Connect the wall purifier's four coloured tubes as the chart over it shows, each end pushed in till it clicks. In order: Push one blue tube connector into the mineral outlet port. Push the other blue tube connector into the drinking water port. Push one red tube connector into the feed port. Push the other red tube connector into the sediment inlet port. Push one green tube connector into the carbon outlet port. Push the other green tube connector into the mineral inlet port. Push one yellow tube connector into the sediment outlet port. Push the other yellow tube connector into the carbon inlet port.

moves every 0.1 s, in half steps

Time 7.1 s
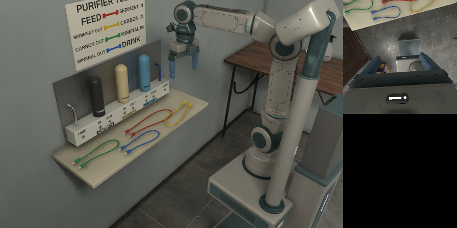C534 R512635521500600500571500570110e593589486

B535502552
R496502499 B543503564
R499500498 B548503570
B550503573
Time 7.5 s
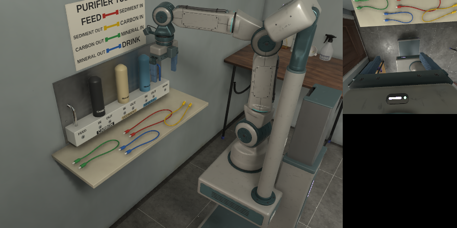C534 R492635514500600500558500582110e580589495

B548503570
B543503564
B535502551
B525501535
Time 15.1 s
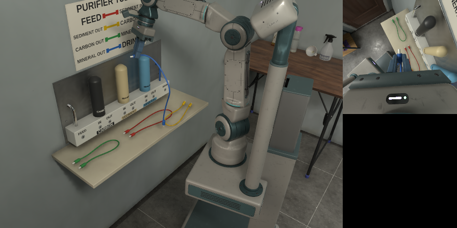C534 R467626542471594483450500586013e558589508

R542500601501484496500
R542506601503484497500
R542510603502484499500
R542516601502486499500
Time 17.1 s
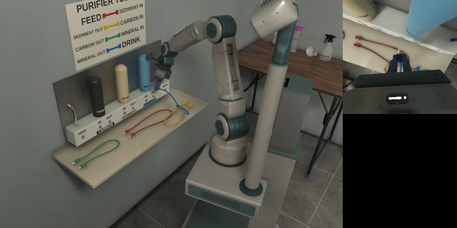C534 R483699601472596508530500595013e548597539

R523584541500548500500
R520574537501544498500
R510560535501536498500
R500548534502526501500
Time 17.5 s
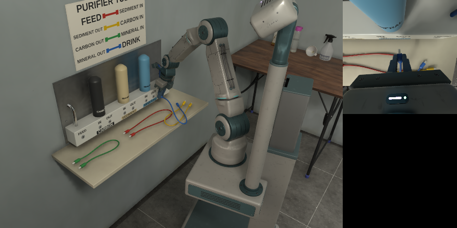C534 R487715609476596517558500582013e541601546

R491530531502516501500
R485516523500508500500
R486506510
hold
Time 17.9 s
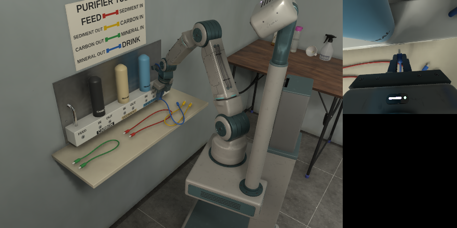C534 R484719614478596519564500577013e537605550

hold
hold
R498500501
R493500504
R489500507
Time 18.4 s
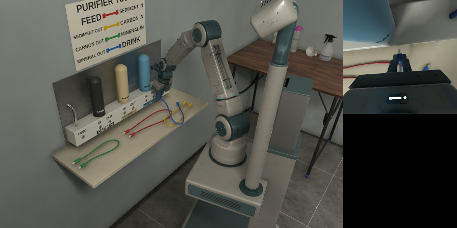C534 R484719614477596519564500577013e536605550

R491500508
R493500508
R492500506
R492500506
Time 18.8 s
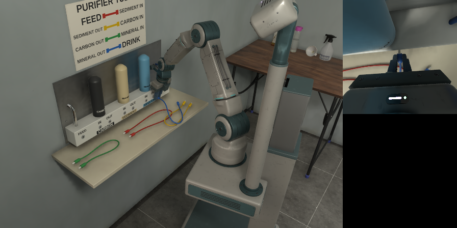C534 R482720615478596518564500577013e535606551

R492500506
hold
hold
hold
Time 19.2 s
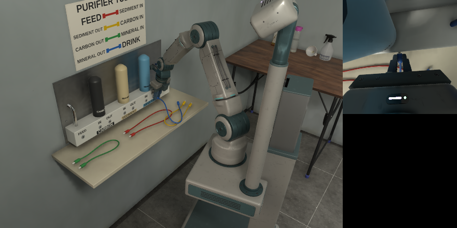C534 R481720616478596518564500577013e535606552

hold
R491498508505500504500
R486500510508500507500
R486500512508502509500
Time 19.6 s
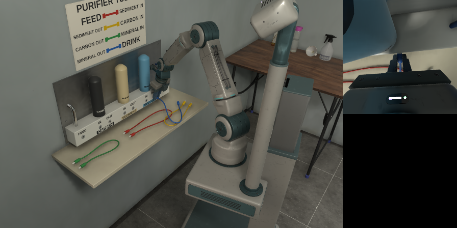C534 R481720616476595520564500577013e535607552

R486500512
R486498512500500500500
R488498511495500494500
R494498505
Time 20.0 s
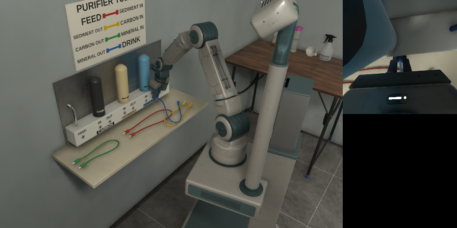C534 R480720617478596518564500577013e534607552

R500498500
R502498499
R506498495
hold
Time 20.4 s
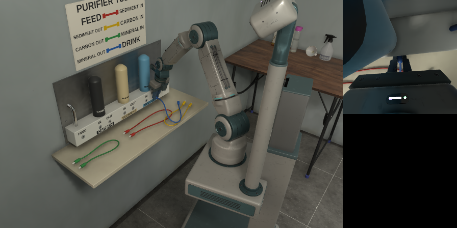C534 R480720617477595519564500577013e534607552

R506498495
hold
hold
R506498495499500498513
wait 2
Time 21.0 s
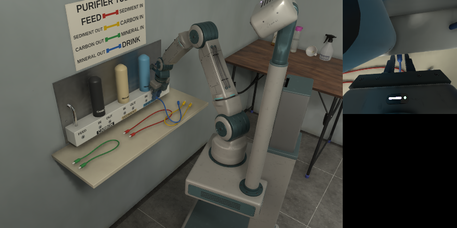C534 R480720617478596519564500577026e534607552

hold
R502492499
R510474495500502500500
R522462496500510500500
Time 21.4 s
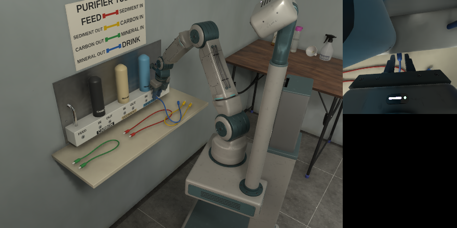C534 R481718616478596519565500576026e535606550

R537464501498524499500
R553474510497542497500
R568484519495556496500
R575492521495562496500
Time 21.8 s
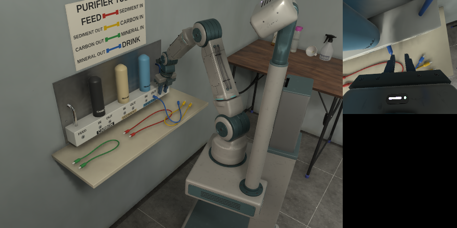C534 R491712618485596522582500557026e536602545

R578498524494566498500
R575506521494562498500
R566516518494556498500
R550532513496544499500
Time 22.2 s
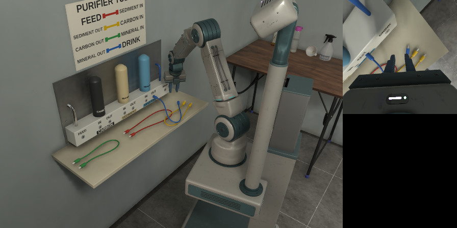C534 R506713622496597522599501517026e535602544

R534546511498530499500
R521550506499516498500
R510542503
R502528499500502500500
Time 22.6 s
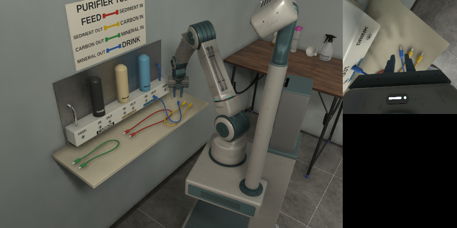C534 R511722624500598521600500502026e531606548

hold
R500502500
hold
hold
R500512500506498500500
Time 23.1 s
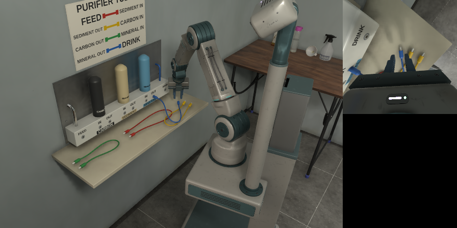C534 R511724624499598521600500502026e531607549

R499524502511496499500
R499536502513496500500
R499538502510496501500
R500534500506498502500
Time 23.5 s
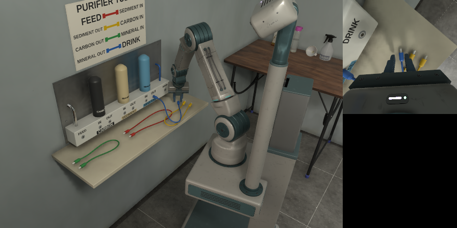C534 R511730624499596529600500504026e529608550

R500526500
R500514500502500501500
R500506500
hold
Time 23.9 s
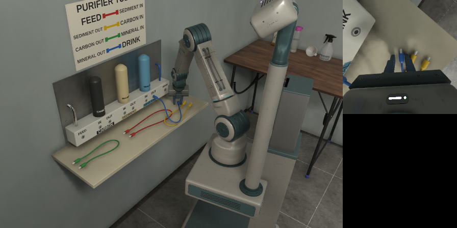C534 R511733624498595530600500505026e528610552

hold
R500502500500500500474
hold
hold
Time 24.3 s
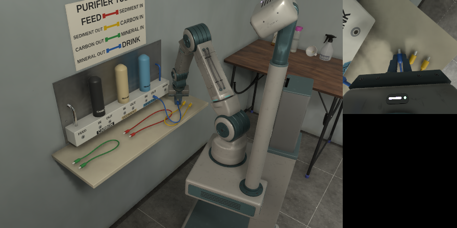C534 R511733624498595530600500505013e528610552

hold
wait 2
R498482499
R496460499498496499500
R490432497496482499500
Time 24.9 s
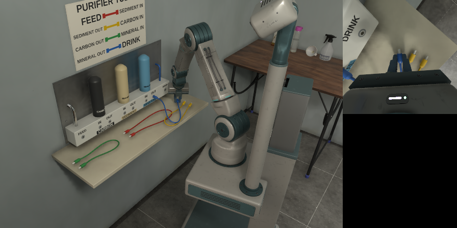C534 R511728624498596529600500507013e529608550

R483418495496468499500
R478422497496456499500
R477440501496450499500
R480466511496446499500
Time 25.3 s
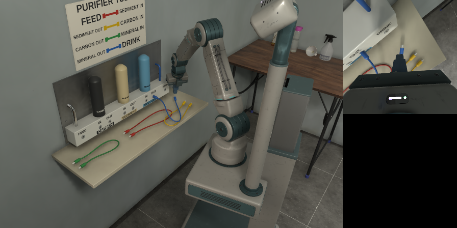C534 R506714624490596525593500538000e538602546

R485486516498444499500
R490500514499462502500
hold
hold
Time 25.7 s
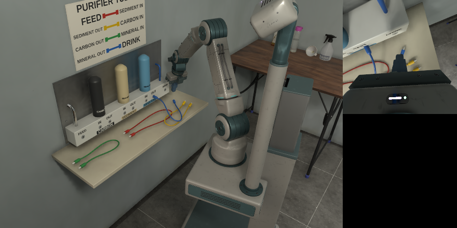C534 R505713626485596522582500557000e543603550

hold
R502500501
R500500500500500500500
R500502500500502500524
R499508502500510500500
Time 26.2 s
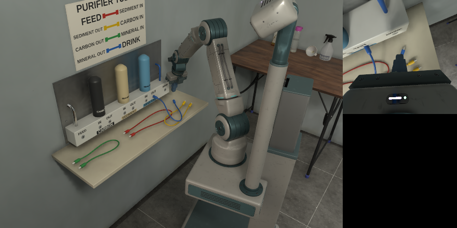C534 R505713626485596522583500556009e543603550

R503518503500520500500
R503526503500530500500
R506532506500536500500
R505532506500538500500
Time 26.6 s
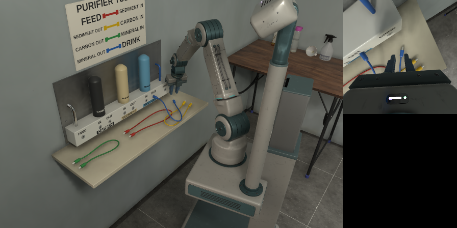C534 R505718627489596524592501540024e538605550

R505532506498536499500
R503524503500528500500
R503516503501518498500
R502506501500510500500
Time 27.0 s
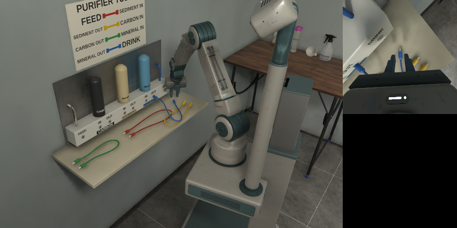C534 R506723627494597526598500520024e532607551

R499502502500504500500
R500500500
hold
R501502498
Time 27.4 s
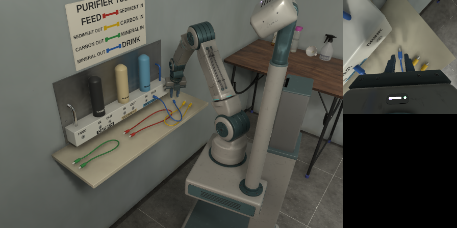C534 R506724628495597526598500519024e532608551

R500514500504498501500
R500528500506498500500
R500536500508498500500
R500536500
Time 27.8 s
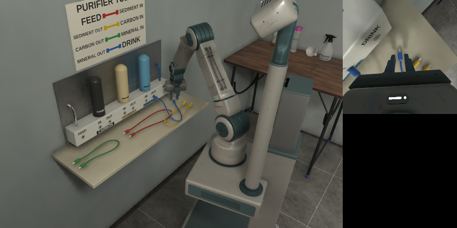C534 R506728628494596529598500520024e530609553

R500530500504500501500
R500524500
R501514498
R501506498
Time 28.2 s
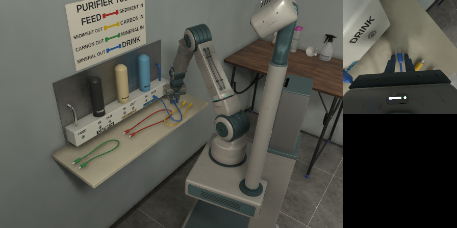C534 R506733627494595530598500520024e529611555

hold
R499504502500500500476
hold
hold
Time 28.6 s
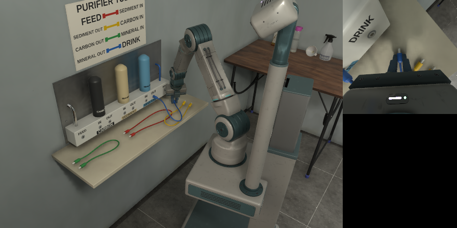C534 R506733627493595531598500520013e529611555

hold
hold
hold
R500484500500498500500
R501462498498494499500
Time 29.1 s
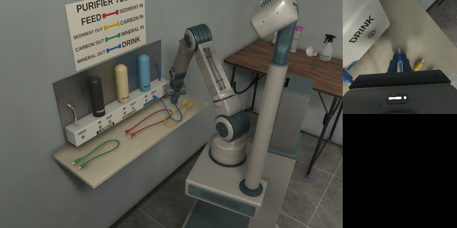C534 R506733627494595531598500520013e529611554

R503442490498480499500
R505440485498464499500
R501452490498452499500
R496468501500446500500
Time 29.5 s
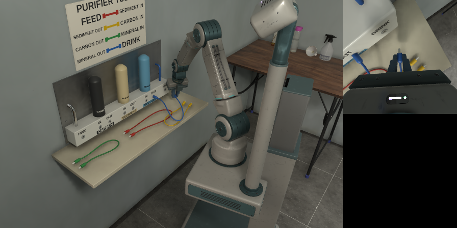C534 R507721625488595528591500541013e539604551

R490484514500444500500
R487492521501446502500
R482498526501454502500
R477502526501464502500
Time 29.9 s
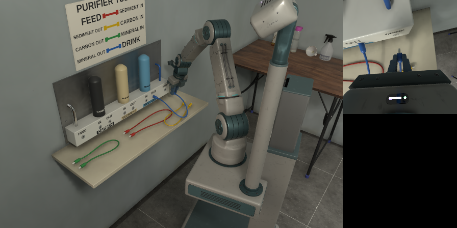C534 R504719629478595522570500571013e548606557

R474504523502478501500
R477506520500488500500
hold
hold
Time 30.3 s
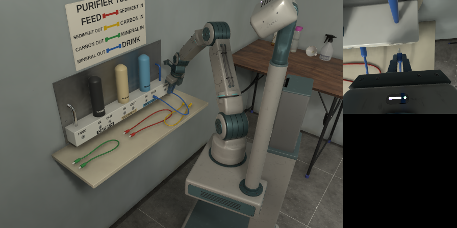C534 R500720633475595519562500579013e548609562

R500498500
hold
hold
R497500503500502500500
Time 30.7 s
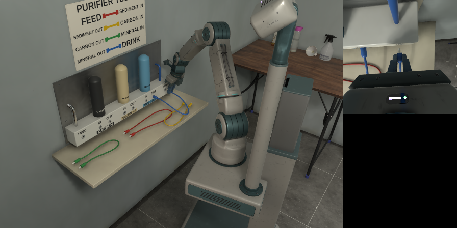C534 R500720633475595519562500579013e548609561

R494500506
R491500508
R491500508
R491500508
